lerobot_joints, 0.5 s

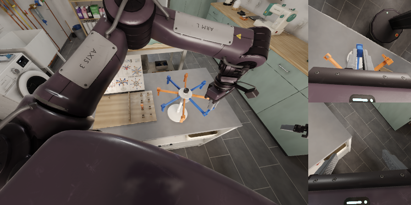R joints 27 119 -32 129 -52 -9 123, 430 -467 1224, 51 -23 -83, -12 -97 20, 110. L joints 113 -8 -109 75 -66 34 51, 448 -139 1195, -11 -14 -98, -81 59 0, 13. Torso joints 913. Base. Head 22 57. Camera 120 22 1610, 50 20 -84, 37 -93 0
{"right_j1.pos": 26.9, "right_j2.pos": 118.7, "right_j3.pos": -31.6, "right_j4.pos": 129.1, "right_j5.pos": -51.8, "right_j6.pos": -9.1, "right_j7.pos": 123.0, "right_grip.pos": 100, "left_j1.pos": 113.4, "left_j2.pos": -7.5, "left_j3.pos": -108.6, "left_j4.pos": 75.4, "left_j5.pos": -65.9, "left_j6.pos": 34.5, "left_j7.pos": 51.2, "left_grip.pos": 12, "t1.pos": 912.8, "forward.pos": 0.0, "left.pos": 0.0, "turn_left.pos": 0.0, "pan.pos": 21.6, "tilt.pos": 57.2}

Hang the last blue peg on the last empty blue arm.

{"right_j1.pos": 26.9, "right_j2.pos": 118.6, "right_j3.pos": -31.5, "right_j4.pos": 129.0, "right_j5.pos": -51.8, "right_j6.pos": -9.1, "right_j7.pos": 123.0, "right_grip.pos": 100, "left_j1.pos": 112.0, "left_j2.pos": -7.6, "left_j3.pos": -109.0, "left_j4.pos": 75.5, "left_j5.pos": -65.3, "left_j6.pos": 33.2, "left_j7.pos": 51.8, "left_grip.pos": 0, "t1.pos": 912.7, "forward.pos": 0.0, "left.pos": 0.0, "turn_left.pos": 0.0, "pan.pos": 21.8, "tilt.pos": 57.2}
